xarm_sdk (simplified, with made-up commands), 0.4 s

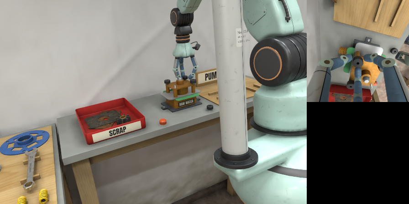R 453 -1 109, -1 0 -100, -96 28 1, 32, tips 0 -24 147, 21 12 146, -21 12 146. Base. Camera -411 515 408, 86 -35 -38, -41 -91 -9
arm.set_servo_cartesian([453.3, -0.8, 109.1, 179.5, -0.3, -106.2])
arm.set_gripper_position(192)
arm.move_thumb(0.0, -24.1, 146.9)
arm.move_index(20.8, 12.0, 146.1)
arm.move_middle(-20.8, 12.1, 146.3)
base.move(0.0, 0.0, 0.0)

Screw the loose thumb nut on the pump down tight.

arm.set_servo_cartesian([453.3, -0.7, 109.1, 179.5, -0.3, -112.0])
arm.set_gripper_position(130)
arm.move_thumb(0.0, -17.2, 146.9)
arm.move_index(16.7, 9.9, 146.3)
arm.move_middle(-16.4, 8.9, 146.5)
base.move(0.0, -0.1, 0.0)
